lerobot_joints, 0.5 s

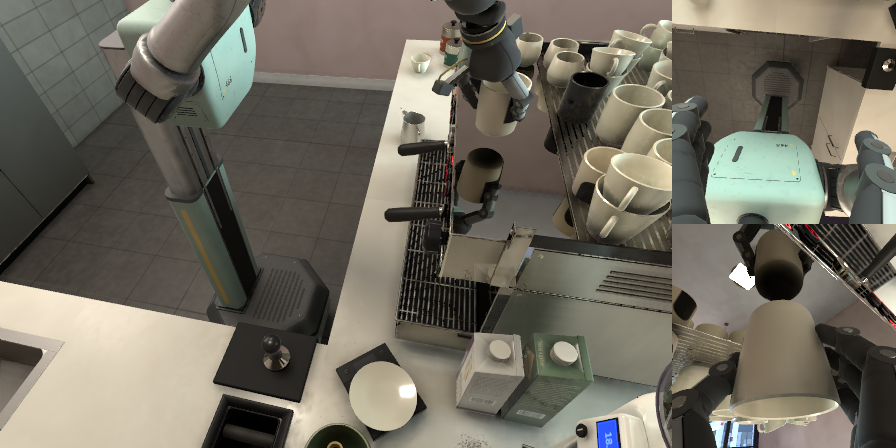R joints 136 -3 147 55 73 37 99, 729 -211 474, 36 32 -88, -66 75 1, 63, tips 0 -42 145, 23 34 147, 0 39 147, -23 34 146. L joints 162 3 -125 77 73 107 36, 332 -48 635, 0 0 -100, 0 -100 0, 126, tips 0 76 145, 23 -74 147, 0 -74 147, -23 -74 147. Torso joints 872. Camera 614 -862 844, -19 65 -74, 97 23 -5
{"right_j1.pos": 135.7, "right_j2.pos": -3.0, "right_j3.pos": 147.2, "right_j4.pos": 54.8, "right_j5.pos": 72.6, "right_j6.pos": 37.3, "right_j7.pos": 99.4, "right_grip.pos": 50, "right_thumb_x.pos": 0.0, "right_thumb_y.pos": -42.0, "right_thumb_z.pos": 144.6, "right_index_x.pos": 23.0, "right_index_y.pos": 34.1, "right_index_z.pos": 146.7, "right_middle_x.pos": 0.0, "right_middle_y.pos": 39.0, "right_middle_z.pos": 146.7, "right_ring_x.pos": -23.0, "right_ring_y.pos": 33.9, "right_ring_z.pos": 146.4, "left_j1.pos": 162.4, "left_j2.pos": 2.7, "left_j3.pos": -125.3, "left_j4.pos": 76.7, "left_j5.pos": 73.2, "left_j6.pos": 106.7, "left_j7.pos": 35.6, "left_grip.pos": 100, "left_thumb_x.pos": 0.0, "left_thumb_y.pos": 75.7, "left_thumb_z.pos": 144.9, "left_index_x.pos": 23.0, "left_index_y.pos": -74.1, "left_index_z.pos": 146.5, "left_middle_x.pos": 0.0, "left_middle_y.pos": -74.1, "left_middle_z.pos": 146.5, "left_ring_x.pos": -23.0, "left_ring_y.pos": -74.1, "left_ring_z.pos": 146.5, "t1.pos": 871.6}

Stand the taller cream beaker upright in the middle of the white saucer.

{"right_j1.pos": 135.8, "right_j2.pos": -3.0, "right_j3.pos": 147.2, "right_j4.pos": 54.8, "right_j5.pos": 72.6, "right_j6.pos": 37.4, "right_j7.pos": 99.5, "right_grip.pos": 38, "right_thumb_x.pos": 0.0, "right_thumb_y.pos": -19.0, "right_thumb_z.pos": 140.6, "right_index_x.pos": 23.0, "right_index_y.pos": 22.0, "right_index_z.pos": 144.6, "right_middle_x.pos": 0.0, "right_middle_y.pos": 21.0, "right_middle_z.pos": 143.7, "right_ring_x.pos": -23.0, "right_ring_y.pos": 21.8, "right_ring_z.pos": 144.3, "left_j1.pos": 162.4, "left_j2.pos": 2.7, "left_j3.pos": -125.3, "left_j4.pos": 76.8, "left_j5.pos": 73.2, "left_j6.pos": 106.7, "left_j7.pos": 35.6, "left_grip.pos": 100, "left_thumb_x.pos": 0.0, "left_thumb_y.pos": 75.7, "left_thumb_z.pos": 144.9, "left_index_x.pos": 23.0, "left_index_y.pos": -74.1, "left_index_z.pos": 146.5, "left_middle_x.pos": 0.0, "left_middle_y.pos": -74.1, "left_middle_z.pos": 146.5, "left_ring_x.pos": -23.0, "left_ring_y.pos": -74.1, "left_ring_z.pos": 146.5, "t1.pos": 871.6}
